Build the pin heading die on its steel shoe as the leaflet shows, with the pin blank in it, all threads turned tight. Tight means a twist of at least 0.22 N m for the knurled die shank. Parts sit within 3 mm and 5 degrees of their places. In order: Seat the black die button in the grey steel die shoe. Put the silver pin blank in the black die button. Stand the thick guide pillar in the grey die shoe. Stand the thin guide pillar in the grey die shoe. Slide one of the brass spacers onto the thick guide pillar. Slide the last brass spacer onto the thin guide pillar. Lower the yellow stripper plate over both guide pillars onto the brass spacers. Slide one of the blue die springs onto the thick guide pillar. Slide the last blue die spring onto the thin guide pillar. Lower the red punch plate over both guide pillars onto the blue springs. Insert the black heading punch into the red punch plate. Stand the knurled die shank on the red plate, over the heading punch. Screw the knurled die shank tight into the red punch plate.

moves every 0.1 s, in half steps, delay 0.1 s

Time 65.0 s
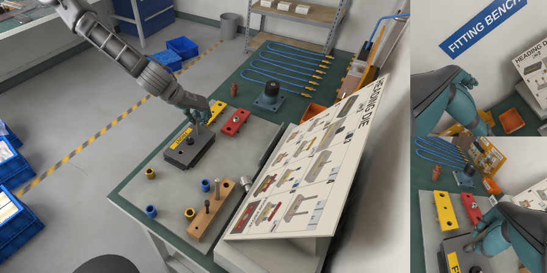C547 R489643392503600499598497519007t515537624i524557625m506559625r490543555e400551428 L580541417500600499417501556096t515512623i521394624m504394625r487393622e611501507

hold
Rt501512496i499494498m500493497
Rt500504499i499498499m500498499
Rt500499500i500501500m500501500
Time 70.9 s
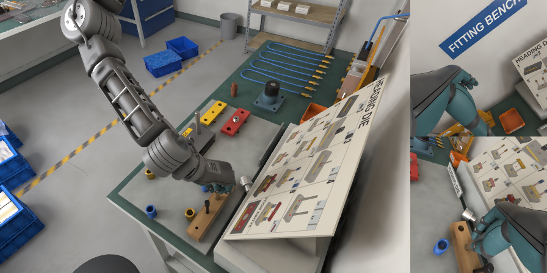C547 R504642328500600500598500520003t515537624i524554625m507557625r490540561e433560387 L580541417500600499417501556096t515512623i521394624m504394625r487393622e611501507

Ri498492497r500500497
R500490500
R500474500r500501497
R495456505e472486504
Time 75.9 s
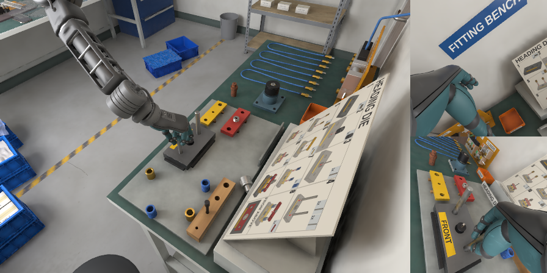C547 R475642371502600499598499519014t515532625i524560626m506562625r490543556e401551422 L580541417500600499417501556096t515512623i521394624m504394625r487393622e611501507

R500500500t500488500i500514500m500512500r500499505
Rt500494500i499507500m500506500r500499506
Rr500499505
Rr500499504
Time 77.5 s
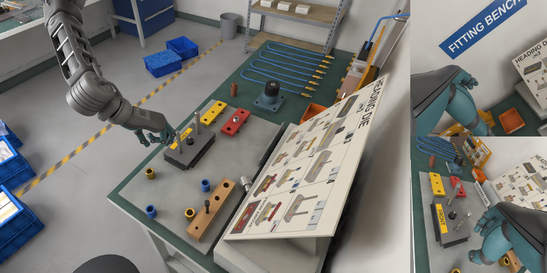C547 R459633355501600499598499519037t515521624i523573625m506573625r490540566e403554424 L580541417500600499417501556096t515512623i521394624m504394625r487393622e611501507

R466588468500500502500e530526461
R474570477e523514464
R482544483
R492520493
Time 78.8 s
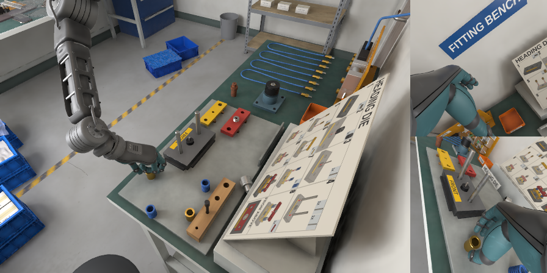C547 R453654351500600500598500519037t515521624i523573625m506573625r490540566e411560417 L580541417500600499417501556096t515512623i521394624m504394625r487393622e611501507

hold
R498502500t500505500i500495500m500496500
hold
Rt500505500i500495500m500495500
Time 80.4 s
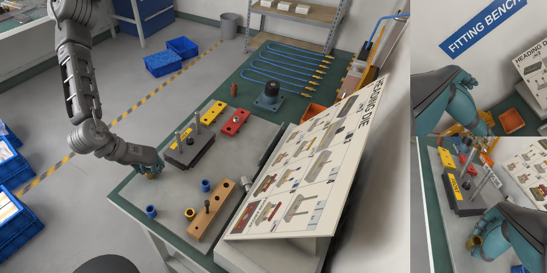C547 R452654351499600500598501519019t516530624i524564626m506564625r490540560e411560417 L580541417500600499417501556096t515512623i521394624m504394625r487393622e611501507

R505460503r500501497
R515438513
R526424527t500512497m500494498r500501498
R536416535t501514496i498493498r500501499e465470538
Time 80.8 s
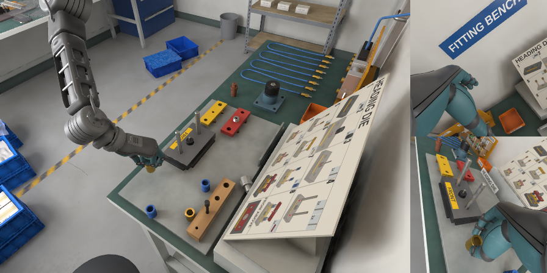C547 R455642354499600500598501519019t516530624i524564625m506565625r490541557e405555421 L580541417500600499417501556096t515512623i521394624m504394625r487393622e611501507

R539414539t501516495i498492498m500493497r500501499
R544414542m500492497r500501499
R546418543502500498500r500501499e491494545
R554430550e513522559
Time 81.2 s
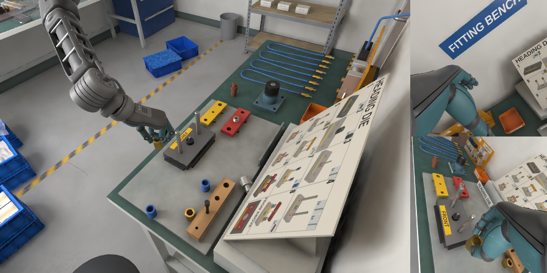C547 R464624363499600500598501520019t516530624i524564626m507565625r490543556e400550429 L580541416500600499417501556096t515512623i521394624m504394625r487393622e611501507

R562448560e521530557
R569468565e513518542
R572486568e509510531
R570500569e510510526
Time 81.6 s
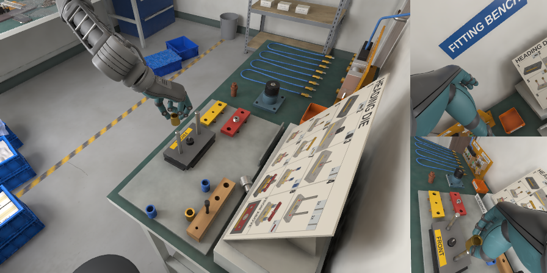C547 R478616377499600500598501519019t516530624i524564626m507565625r490543555e403554439 L580541417500600499417501556096t515512623i521394624m504394625r487393622e611501507

R567510565
R551518548
R534522532
R516516515
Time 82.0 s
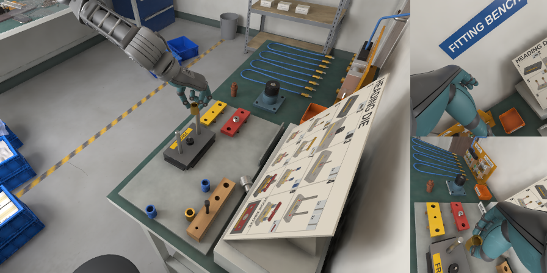C547 R489620388500600500598500519019t516530624i524564626m507565625r490543555e405557443 L580541417500600499417501556096t515512623i521394624m504394625r487393622e611501507

hold
hold
hold
R498500502
R499502506
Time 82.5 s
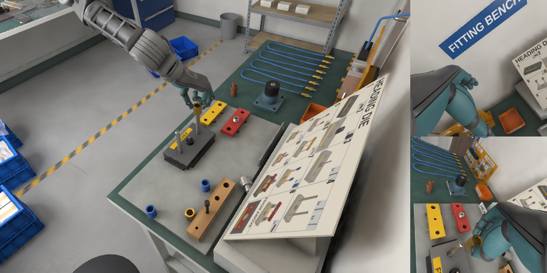C547 R490621388500600500598500519019t516530624i524564626m507565625r490543555e406557443 L580541417500600499417501556096t515512623i521394624m504394625r487393622e611501507

R498504509
R498506509
R498506509
R498506511
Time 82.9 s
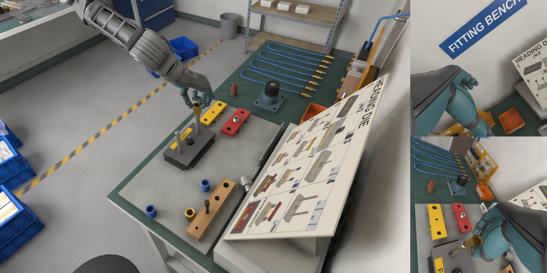C547 R490622390500600500598500519019t516530624i524564626m507565625r490543555e406557445 L580541417500600499417501556096t515512623i521394624m504394625r487393622e611501507

R498504511502500498500
R498506509
R499508504
R500508502
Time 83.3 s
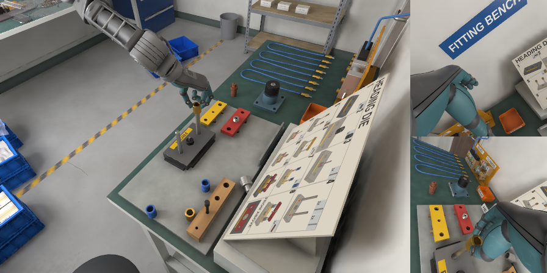C547 R489623392501600501598499519019t516530624i524564626m507565625r490543555e406557447 L580541417500600499417501556096t515512623i521394624m504394625r487393622e611501507

R500510500
R500510500
R500508500
hold
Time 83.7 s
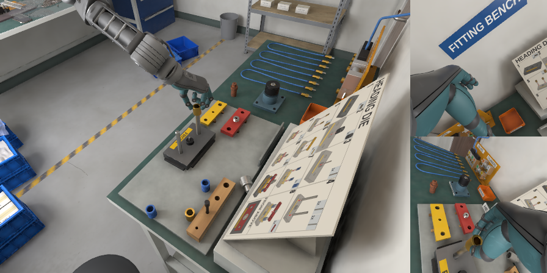C547 R489625392501600501598499519019t516530624i524564626m507565625r490543555e406557447 L580541417500600499417501556096t515512623i521394624m504394625r487393622e611501507

hold
hold
R500516500
R500536502
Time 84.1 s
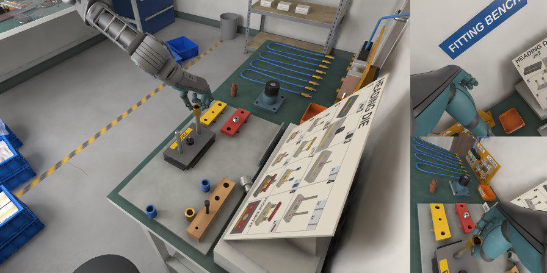C547 R489627392501600501598499519019t516530624i524564626m507565625r490543555e406558447 L580541417500600499417501556096t515512623i521394624m504394625r487393622e611501507

R500558502
R500570500
R500572502
R502564502
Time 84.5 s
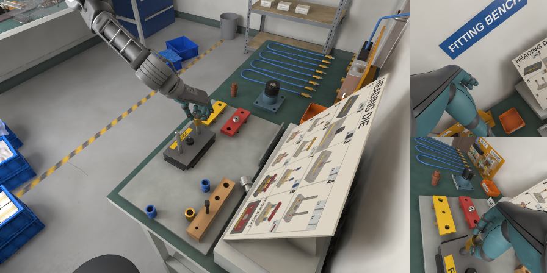C547 R489640392501600501598499519019t516530624i524564626m507564625r490543555e410562446 L580541417500600499417501556096t515512623i521394624m504394625r487393622e611501507

R500550500
R500532500
R500516500
hold
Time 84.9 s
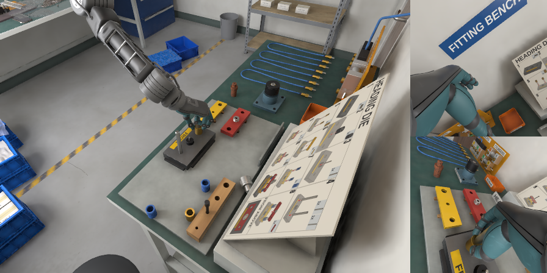C547 R489648392501600501598499519019t516530624i524564626m507564625r490543555e413564445 L580541417500600499417501556096t515512623i521394624m504394625r487393622e611501507

hold
R500500502
hold
hold
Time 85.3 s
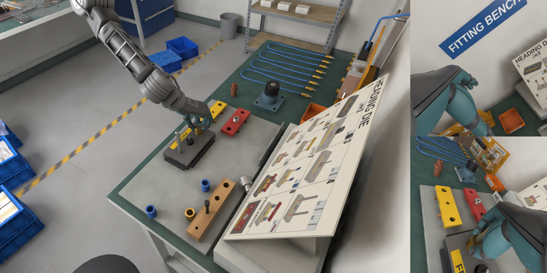C547 R489648392501600501598499519019t516530624i524564625m507564625r490543555e413564445 L580541417500600499417501556096t515512623i521394624m504394625r487393622e611501507

Rt500508498i499496499m500496499
Rt501500500i500500501m500499500
Rt500498500i500502500m500502500
Rt500496500i500504500m500504500
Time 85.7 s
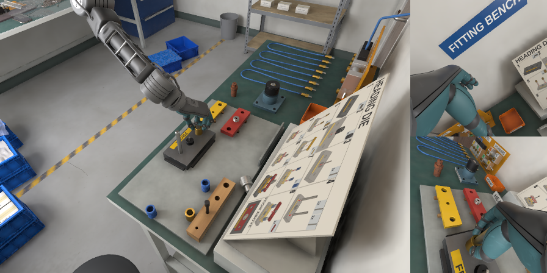C547 R490648392501600501598499519022t516528624i524565626m507565625r490543555e413564445 L580541417500600499417501556096t515512623i521394624m504394625r487393622e611501507

Rt500492500i500509499m500509500r500499503
Rt500492500r500498506
Rt500495500m500504500r500498507
Rt499499500i500501500r500499506
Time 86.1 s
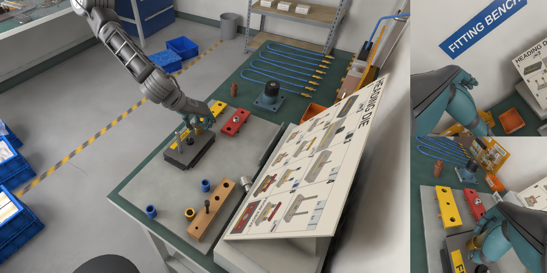C547 R490648392501600501598499519038t515520624i524573625m507574626r490541561e413564445 L580541417500600499417501556096t515512623i521394624m504394625r487393622e611501507

Rr500499504
Rr500500503
R500486500
R500462500r500500501
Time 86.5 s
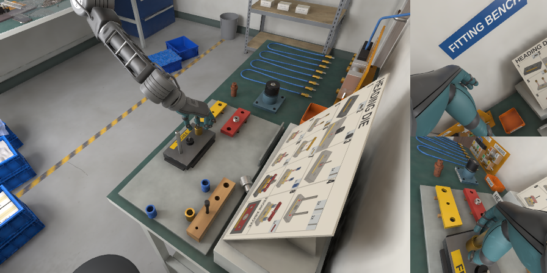C547 R490647392501600501598499519038t515520624i524573625m507574625r490540566e412564446 L580541417500600499417501556096t515512623i521394624m504394625r487393622e611501507

R500434498
R500408498
R500406498
R500424500
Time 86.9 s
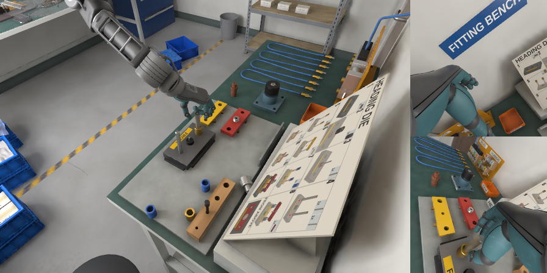C547 R490630392501600500598499519038t515520624i524573625m507574625r490540566e407559447 L580541417500600499417501556096t515512623i521394624m504394625r487393622e611501507

R500452500
R500478500
hold
hold
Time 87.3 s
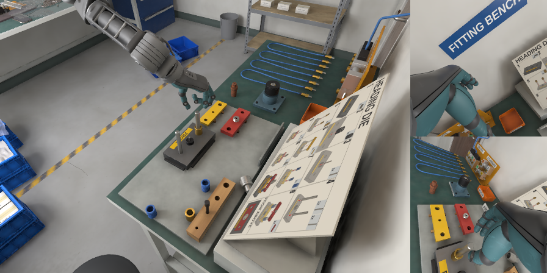C547 R489624392501600501598499519038t515520624i524573625m507574625r490540566e406557447 L580541417500600499417501556096t515512623i521394624m504394625r487393622e611501507

hold
Rt500499500i500502500m500499499
Rt500492501i498510502m499490495
Rt500481501i495521501m498478480
Rt500473500i493526499m499473461
Rt501476498i494521497m501482457
